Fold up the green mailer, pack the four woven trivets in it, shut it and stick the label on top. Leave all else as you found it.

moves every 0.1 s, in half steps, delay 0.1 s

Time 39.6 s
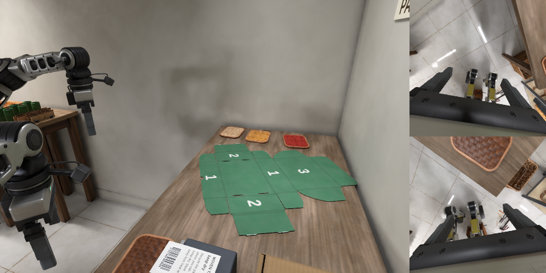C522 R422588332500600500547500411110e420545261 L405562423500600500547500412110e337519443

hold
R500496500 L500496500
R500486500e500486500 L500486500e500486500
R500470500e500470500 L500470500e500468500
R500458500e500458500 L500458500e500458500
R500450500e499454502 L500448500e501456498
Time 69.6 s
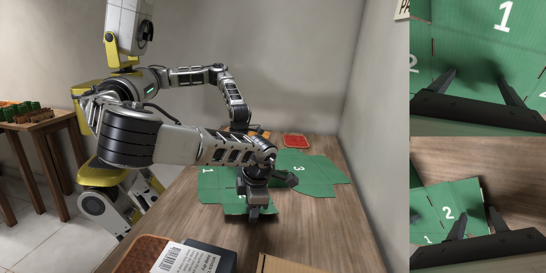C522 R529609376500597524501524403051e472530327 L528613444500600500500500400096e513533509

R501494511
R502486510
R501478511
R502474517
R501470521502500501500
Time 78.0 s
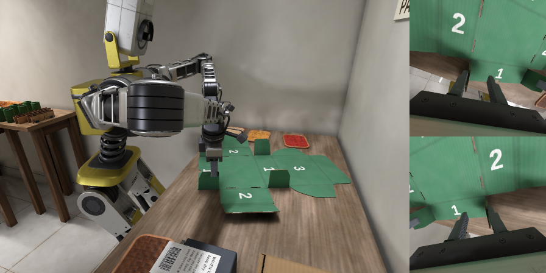C522 R504596413500597525500525403045e481522335 L504597464500597475501475403044e497524546

R500514538516500500494 L501514460484500500494
R500522536516500500500 L499522466484500500500
R501528531516500500500 L499528469486500499500e509522489
R499534527513500500500 L500534474487500500500e508524491
R500536523510500500500e511522509 L500534477487500500500e509526492
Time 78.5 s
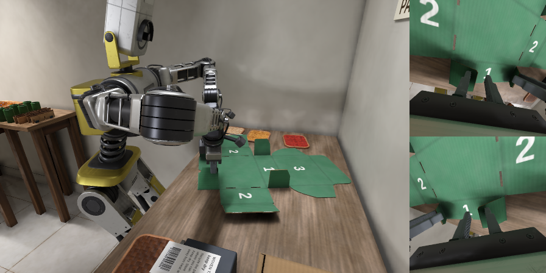C522 R504601424500593537500537407032e485527338 L504601453500593463500463407032e500530543

R502536517507500501500e512516510 L501536483e508526491
R501526508501500498518 L499528492500500500504
R507486485488500498500 L497492513510500500500
R516446461477500500523 L492452535520500501500
R532446441470500502500 L487450551527500498500
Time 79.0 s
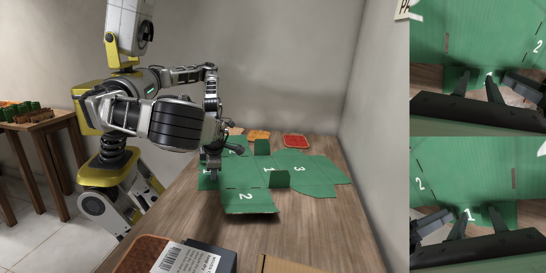C522 R505606426500592539500539408050e487529340 L504607451500592460501460408036e502533541

R547472438468500502536 L483470556531500499500
R561502469469500501500 L480490553531500499500
R568522508470500499500 L474500548530500501500
R563534543474500500500e569498599 L467506541530500501500e511474473
R555536562480500499500e563504607 L467510532530500501464
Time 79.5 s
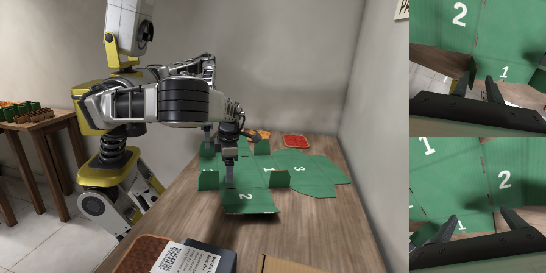C522 R520602418500600510500510400096e496522353 L498600466500599488501488401036e502522539

R544538561486500499500 L478508518520500501500
R531540548491500498500
R517542527496500499500 L500502500
R507538508
R502524501
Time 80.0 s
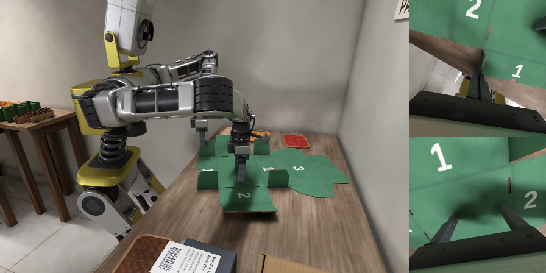C522 R528612430499600500500500400096e504527369 L494601469500600500500500400002e503520535

hold
hold
L506498499499500507507
L510492500499500517500
L517486501499500527500
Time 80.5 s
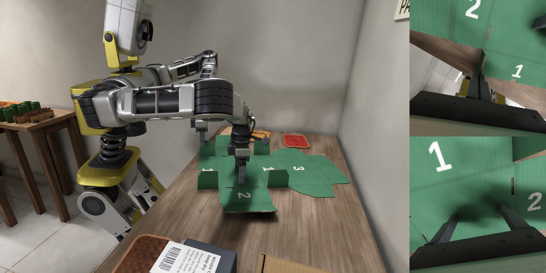C522 R528613430500600500500500400096e504528369 L494601469499600500500500400002e503520536

L526482500499500533500
L530482498500500536500
R498516499 L532482498500500536500
L537486499498498534500
L542488498499498530500
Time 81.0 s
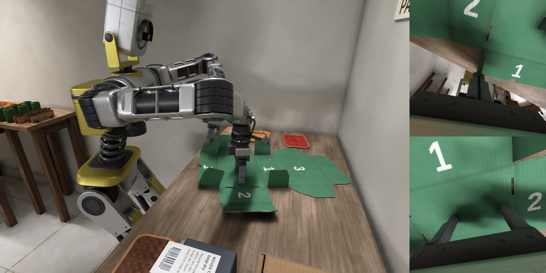C522 R529613430500600500499500400096e504528370 L500597469467595501499500400002e504524536

R497516497 L547492496499498520500
L551498494498498512507
L552506496499498507500
L552512496499496504500
L551520497499496504500e513512472
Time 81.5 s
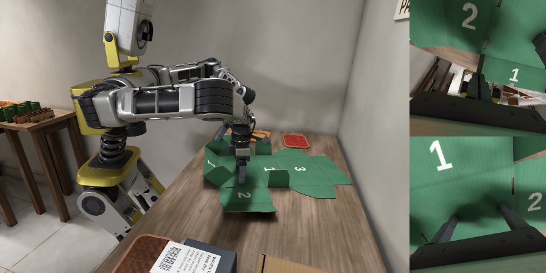C522 R529613430500600500499500400096e504528370 L510595469448585501499500400003e507530531

L547526496499498504500
L541528497501498506500
L532528498
L520522498500498500500
L505510497500498497500
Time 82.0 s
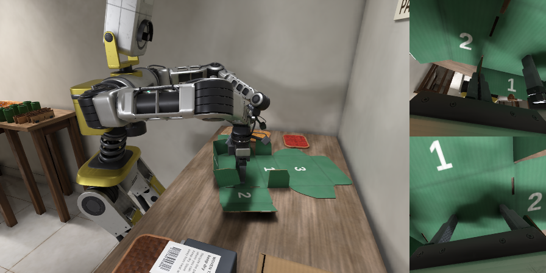C522 R529613430500600500499500400096e504528370 L521600469442581500499500400003e510534523

L477490497500498490500
L450472498501498486537
L442474499500498487500
L462484500499498489500
L514500501500500487500
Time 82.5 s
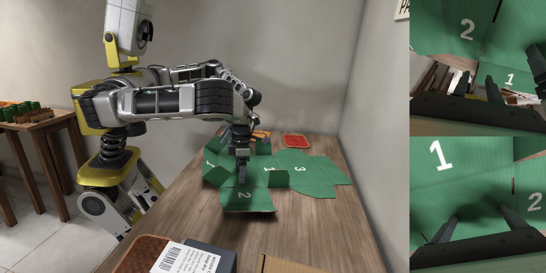C522 R529613430500600500499500400096e504528370 L513596469449586500500500400039e508530530

L567510503501500486500e507494482
L593514503501500486500e512498469
L597514504500500484500e512504469
L597514504501500483500e512506466
L598514502499500482500e512506463
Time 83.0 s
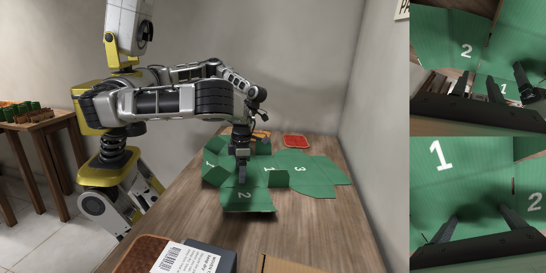C522 R529613430500600500499500400096e504528370 L531598470461592499500500400039e510529524

L597512501501500480500
L597512501501500480500
L598510499499500479500
L592508500499500479500
L560506499501500486500
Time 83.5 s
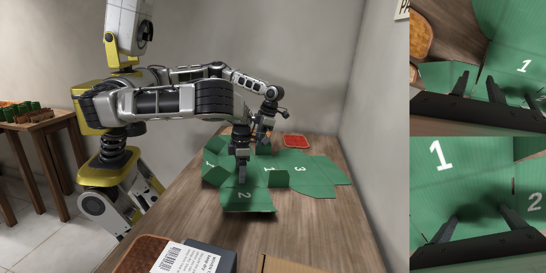C522 R529613430500600500499500400096e504528370 L554600470476597499501499400039e512532515

hold
hold
hold
hold
hold
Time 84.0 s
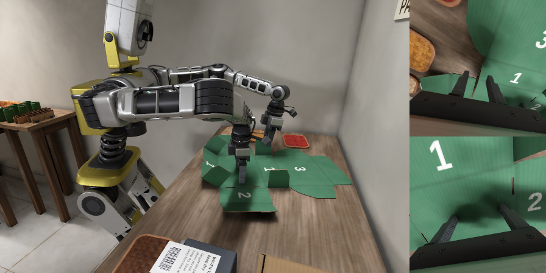C522 R529613430500600500499500400096e504528370 L561601470483598500501500400039e513533510

L503500500
L503502500
hold
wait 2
L505500497500502500460
L508500493
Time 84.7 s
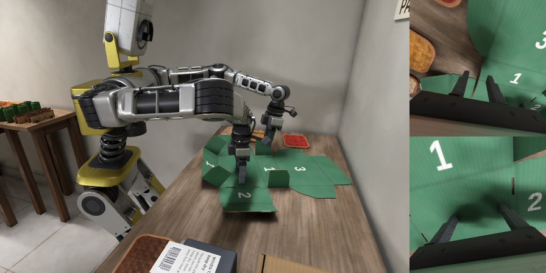C522 R529613430500600500499500400096e504528370 L562601470483598500500500400039e513534510

L509502492500502500500
L510502498500504500500
hold
L507502501
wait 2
L500498500502500491506
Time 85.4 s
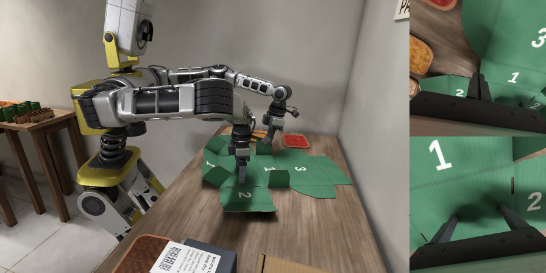C522 R529613430501600500499500400096e504528370 L563601468482598500498499400002e513534507

L493492499501500483500e493470543
L484488500500500474500e489458558
L479484501499500469500e482452565
L472482500499500466500e477458567
L469482501498500465500e477460558
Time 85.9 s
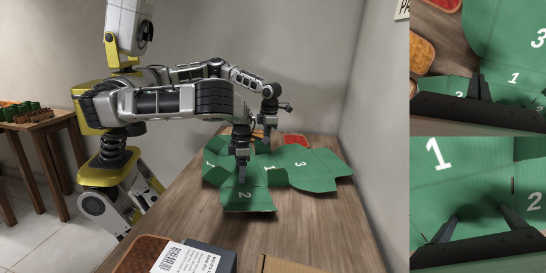C522 R529613430500600500500500400096e504528370 L559599469505600501498501400002e510524522

L466484498498500465506
L461488497498502468500
L457492496498502478500
L454496497497502488500
L453504495499502492506
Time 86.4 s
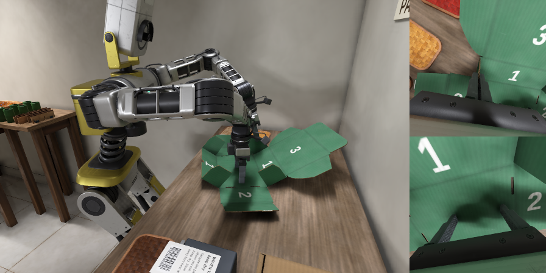C522 R528613431500600500501500400096e504528370 L551596469533595500499500400003e505518530

L451512494501502493500
L454518494499504494500
L458524495499504494500e500502503
L464528497499504494500
L470530496500504497500
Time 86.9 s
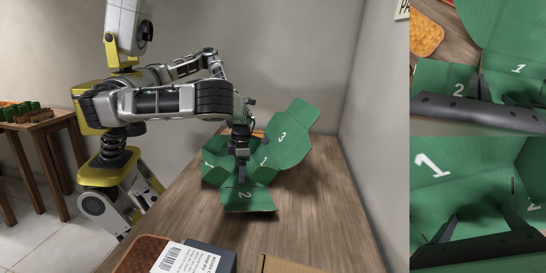C522 R528613431500600500501500400096e504528370 L539598469544590500499500400003e504517533

L477530497
L483526496
L491520498
hold
hold
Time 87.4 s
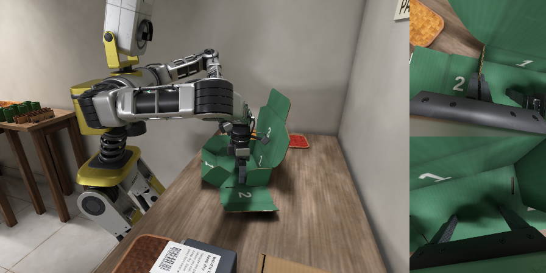C522 R528613431500600500501500400096e504528370 L535601469545589499499500400003e504519533

hold
R496472492500502500484 L501506498500502503490
R493428489 L501504498
R491396492500498500500e480438477 L498506499501500496500
R485400490500488500500e479442478 L496510502501500486500
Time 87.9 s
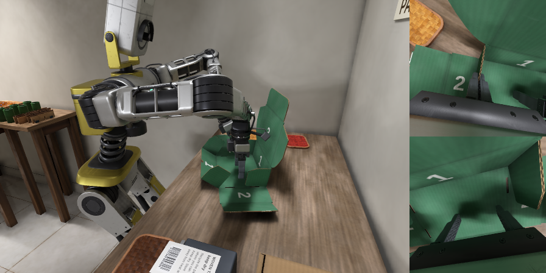C522 R528606429500600500501500400080e503524367 L535602469544590499498500400002e504519533

R479424478500458500500e475458464 L494512501501500480500
R470452463500426500500 L494512501501500483500
R467476458499410502500 L497508500500500490500
R467490458499406502500 L500504500
R467498458499404502500e475504454
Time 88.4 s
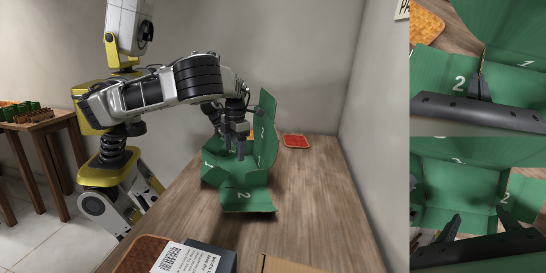C522 R521588422500600500546500411080e496515357 L533603469556583499498500400002e505522532

R467500458500404500500e472504455
R467498458500404500500e471508456
R468502459499408502500e471512456
R472526467499428502500e481520469
R478546480500452500500e489522478
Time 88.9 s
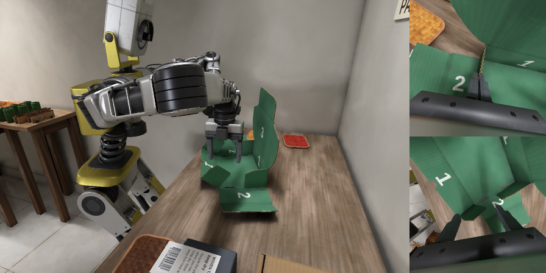C522 R512587411500600500598500479080e489517345 L533603469556583499498500400002e505522532

R495540491500476500500e501520496
R515518497
R530502501
R541498500500500500500
R548498500
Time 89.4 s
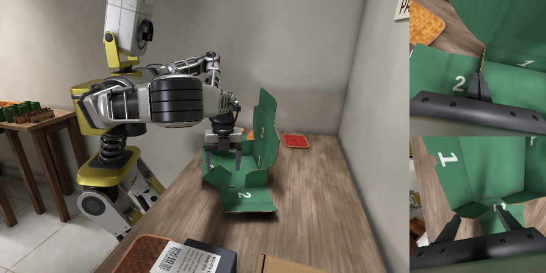C522 R513594408499600500600501502080e489521343 L533603469556583499499500400002e506522532

R553504501501502498503
R553510501500502497500
R551516500
R543520501
R533522501e512506514
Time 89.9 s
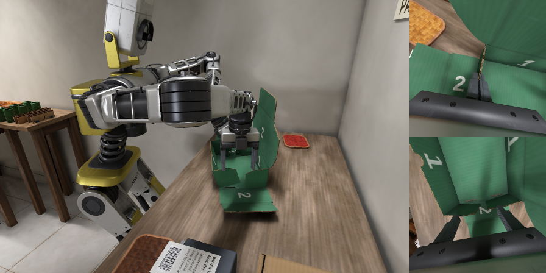C522 R525594408499600500600501502084e492523347 L533603469556583499499500400002e506522532

R519518502
L501502498500502500534
hold
R503514500
hold
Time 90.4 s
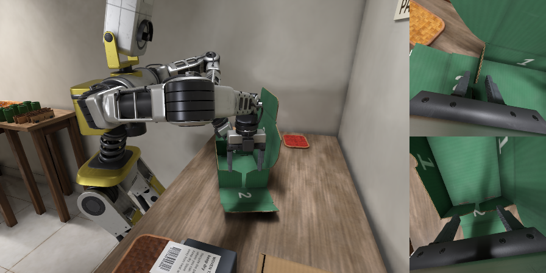C522 R529595409501600500600499502083e493523349 L533604469556583499498500400036e506522532

L502496501499498504500
L495474506497496526500e484482523
R501516498499500504493 L490450512494496549478e470474547
R500518500 L486446530489498555500
R500518500500502503490 L486460550486500550500
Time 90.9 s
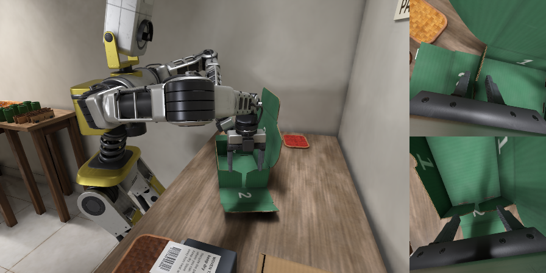C522 R529595409501600500600499502078e493523349 L532598470540591498500498400021e502519537

R500518500500502503500 L489486578487502536500
R500514500500502503492 L491508598487502523500
L492520606486502517500
L493520607487502516500
L495520606487504516500e422526558
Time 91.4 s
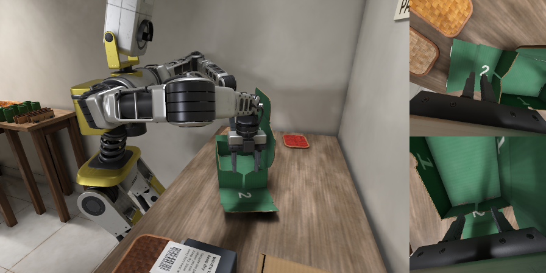C522 R530596409501600500600499502059e493523349 L529595494510598484502483401014e481526562

L494528597486504514500e435526543
L497556562480502509500e459532526
L498580522476502504500e483532512
L500558503483500502500
L501520498494500501500
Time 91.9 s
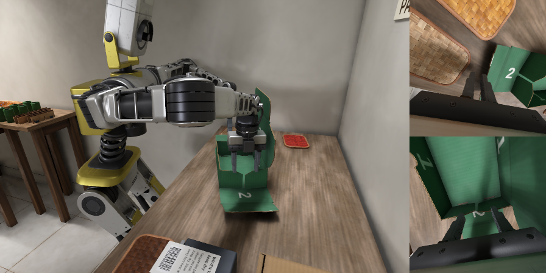C522 R530596409501600500600499502060e493523349 L527609511501594466502466406014e471533569

hold
L501500498
hold
hold
L505498484
L508496468497502500500
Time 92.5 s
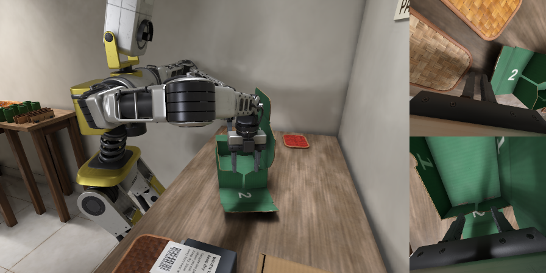C522 R530596409501600500600499502060e493523349 L527609511501594465502465406014e471533569

L506496461492502501500
R498514499 L503498461487500500500
L501500454484500500500
L502498450482500501500
L501494447484500500500
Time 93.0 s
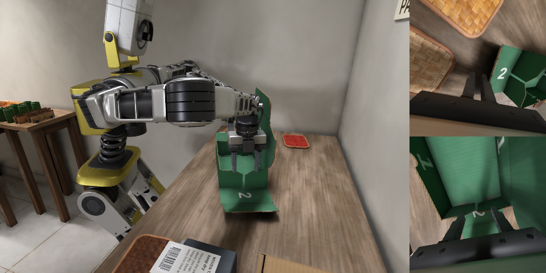C522 R530596409501600500600499502060e493523349 L528608502501591458501458409013e475533567

L502490450489500501500
L500480452492500501500
L499466456490500500500e512490492
L499462469487500500500e501490498
L499464482486500502508e491494505
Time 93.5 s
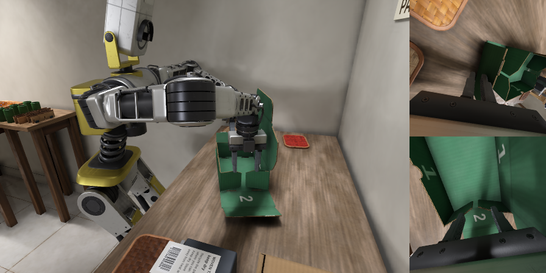C522 R530596409501600500600499502059e494523349 L528601489501585447501447415013e477532565

L500476490480500499500
L501490493474502500528
L502504488469502501500
L502512481469500501516
L501516473473498499500
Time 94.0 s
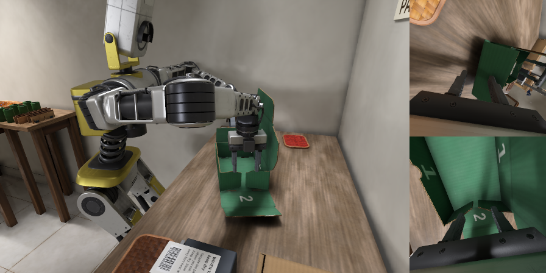C522 R530596409501600500600499502060e493524349 L528597486500571429501429429061e474537567

R497514500500500503500 L503514464480498499500
L503502458494500501500
L501490454512500502486
L500484449537502502500e556446463
L500484446561500500500e581408434
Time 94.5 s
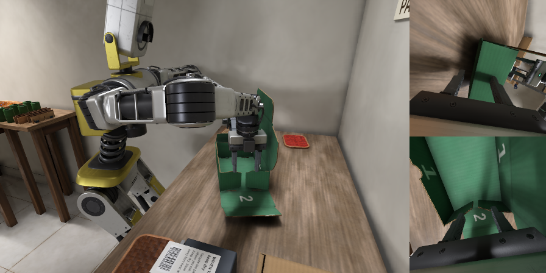C522 R530596409500600500600500502060e493524349 L528598477501565424501424435049e478538565

L499490443573496492500
L501502447573490482500
L502510468564488474500e565416383
L503516490555490470495e546452404
L507520503545492467500
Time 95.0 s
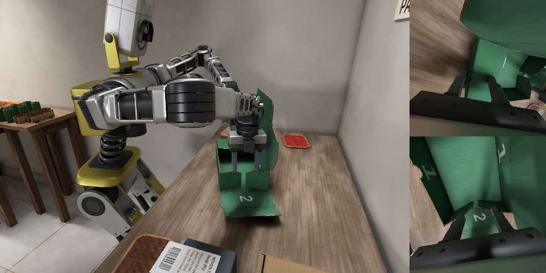C522 R530596409500600500600500502059e493524349 L528596464513596473500473404049e498513540

L512522507536496465491
L516536513532498467500e527502434
L518548519531498468491e532534444
L524556524531498471500e533542447
L531564532533498475482e533552447
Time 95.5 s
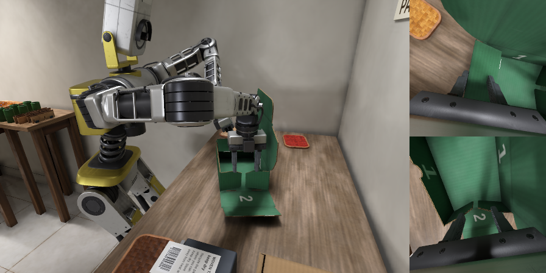C522 R530596409501600500600499502059e494524349 L529596464544590500499501400042e504508525

R507506501499500502500 L507506501498500506500e498500506
hold
R507504498500500500500 L501506498496498512510e497498507
hold
L502510501503500505507
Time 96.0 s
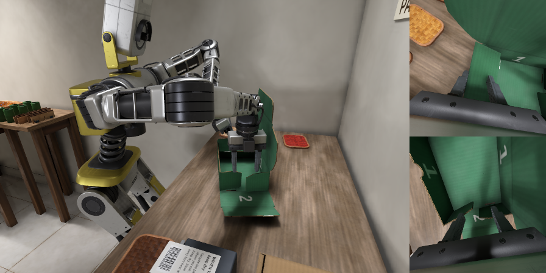C522 R530596409500600501600500502060e494524349 L529595463549587500499501400035e504509524

hold
hold
hold
R504498501501504480503 L501510506484498495500
R508492499500506462508 L501512506468496489500
